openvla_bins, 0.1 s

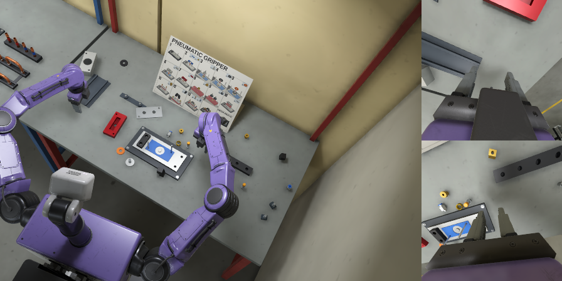R -31 27 1587, -13 45 88, 79 58 -18, 30. L -572 -164 1654, -13 45 89, -25 85 -47, 65. Base. Camera 1547, 13 -45 -88

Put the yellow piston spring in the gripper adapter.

128 128 128 128 128 128 81 128 128 128 128 128 128 176 128 128 138
